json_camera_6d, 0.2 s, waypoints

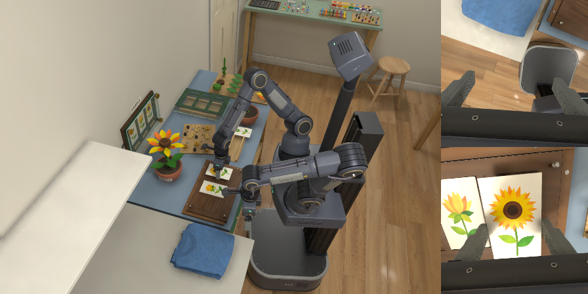R 0 121 1656, -2 69 73, 30 -69 66, 75. L 101 257 1256, -2 69 72, 4 -72 69, 110. Base. Camera 1335, 2 -69 -72
{"right": {"position": [0.000, 0.121, 1.656], "rotation": [-0.954, -0.231, 0.189, 0.298, -0.688, 0.662], "gripper": 0.075}, "left": {"position": [0.101, 0.257, 1.256], "rotation": [-0.999, -0.045, 0.014, 0.042, -0.719, 0.693], "gripper": 0.110}, "base": [0.000, 0.000, 0.000]}

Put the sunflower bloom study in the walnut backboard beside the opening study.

{"right": {"position": [-0.003, 0.140, 1.665], "rotation": [-0.958, -0.221, 0.182, 0.286, -0.689, 0.666], "gripper": 0.073}, "left": {"position": [0.101, 0.257, 1.257], "rotation": [-0.999, -0.045, 0.013, 0.042, -0.719, 0.693], "gripper": 0.110}, "base": [0.001, 0.000, 0.000]}
